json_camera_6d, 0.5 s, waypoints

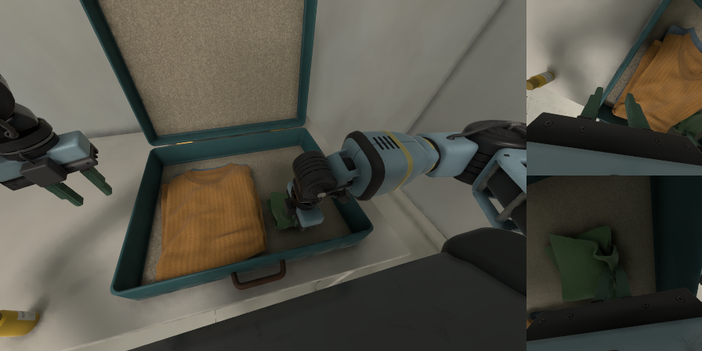R 97 128 498, 0 62 79, 23 76 -60, 8. L -350 37 358, 0 67 74, 85 -39 35, 40. Base. Head -14 49. Camera 502, 0 -66 -75
{"right": {"position": [0.097, 0.128, 0.498], "rotation": [0.973, -0.182, 0.139, 0.229, 0.764, -0.603], "gripper": 0.008}, "left": {"position": [-0.350, 0.037, 0.358], "rotation": [-0.523, -0.636, 0.568, 0.852, -0.387, 0.352], "gripper": 0.040}, "base": [0.000, 0.000, 0.000], "head": [-0.248, 0.850]}

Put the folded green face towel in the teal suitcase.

{"right": {"position": [0.097, 0.129, 0.498], "rotation": [0.973, -0.181, 0.141, 0.229, 0.758, -0.610], "gripper": 0.040}, "left": {"position": [-0.350, 0.037, 0.357], "rotation": [-0.523, -0.636, 0.567, 0.852, -0.388, 0.351], "gripper": 0.040}, "base": [0.000, 0.000, 0.000], "head": [-0.247, 0.850]}
